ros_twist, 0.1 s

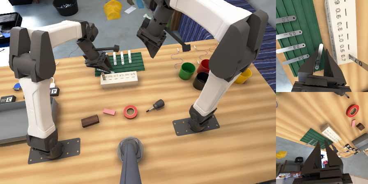R 330 -157 983, 6 33 -94, -82 56 14, 16. L 410 42 837, -13 -28 -95, -90 43 0, 24. Camera -94 -12 1429, 50 -9 -86, -18 -98 0

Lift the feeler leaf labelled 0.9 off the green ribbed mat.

right_twist: {linear: {x: 0.000, y: 0.000, z: 0.000}, angular: {x: 0.00, y: 0.00, z: 0.00}}
right_gripper: {position: 0.016}
left_twist: {linear: {x: 0.010, y: -0.007, z: -0.017}, angular: {x: -0.02, y: -0.04, z: 0.00}}
left_gripper: {position: 0.024}
